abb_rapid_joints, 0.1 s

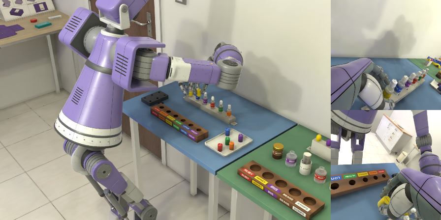R joints 94 35 -85 87 114 -78 -81, 433 -66 950, -1 -1 -100, -60 80 0, 12, tips 15 34 124, 24 60 125, 6 60 125, -10 43 55. L joints 61 40 -64 72 132 -40 -21, 505 71 870, -32 -79 -53, -92 38 -1, 34, tips 14 -23 125, 24 -72 125, 7 -71 125, -10 -41 66. Torso joints 479. Base. Camera -742 -1316 1868, 53 68 -51, 78 -63 -3
T_ROB_R: MoveAbsJ [94.1,34.9,-85.1,86.7,114.1,-77.6,-80.6], vmax, fine, tool0;
T_ROB_R: g_MoveTo 11.9;
T_ROB_R: Set_thumb [15.2,33.5,123.5];
T_ROB_R: Set_index [23.6,60.3,125.1];
T_ROB_R: Set_middle [5.5,60.5,124.8];
T_ROB_R: Set_ring [-10.0,42.7,55.2];
T_ROB_L: MoveAbsJ [61.2,40.4,-63.8,71.6,131.7,-40.1,-20.5], vmax, fine, tool0;
T_ROB_L: g_MoveTo 33.8;
T_ROB_L: Set_thumb [14.5,-22.5,124.9];
T_ROB_L: Set_index [23.5,-71.6,125.5];
T_ROB_L: Set_middle [6.9,-71.1,125.5];
T_ROB_L: Set_ring [-10.1,-40.5,66.0];
Set_torso [478.8];
Set_base [0.0,0.0,0.0];

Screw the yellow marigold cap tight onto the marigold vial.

T_ROB_R: MoveAbsJ [95.3,24.9,-85.7,76.2,114.5,-78.2,-82.7], vmax, fine, tool0;
T_ROB_R: g_MoveTo 0.6;
T_ROB_R: Set_thumb [16.9,51.5,117.1];
T_ROB_R: Set_index [21.9,50.9,122.0];
T_ROB_R: Set_middle [5.4,51.1,120.9];
T_ROB_R: Set_ring [-10.0,41.9,55.7];
T_ROB_L: MoveAbsJ [61.1,40.3,-63.8,71.5,131.7,-40.1,-20.6], vmax, fine, tool0;
T_ROB_L: g_MoveTo 34.0;
T_ROB_L: Set_thumb [14.6,-22.4,124.9];
T_ROB_L: Set_index [24.0,-72.3,125.5];
T_ROB_L: Set_middle [6.8,-71.1,125.4];
T_ROB_L: Set_ring [-10.1,-40.5,66.1];
Set_base [0.2,-0.1,0.0];
